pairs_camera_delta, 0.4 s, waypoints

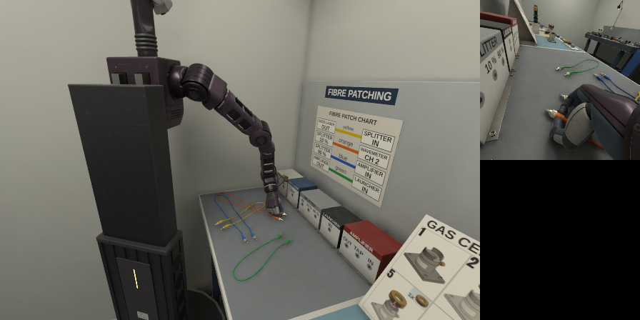R 192 255 1009, 44 88 15, -33 32 -89, 2, tips 15 28 90, 15 47 91, 5 37 58, -8 34 52, -17 33 47. Base. Camera 576, 1 -94 -34

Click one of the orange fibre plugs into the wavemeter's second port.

position x=+0 y=-18 z=-5 grip=-2 thumb thumb_x=+1 thumb_y=+5 thumb_z=-2 index index_x=+1 index_y=-5 index_z=-3 middle middle_x=+0 middle_y=+1 middle_z=-4 ring ring_x=+0 ring_y=+1 ring_z=-3 little little_x=+0 little_y=+1 little_z=-3
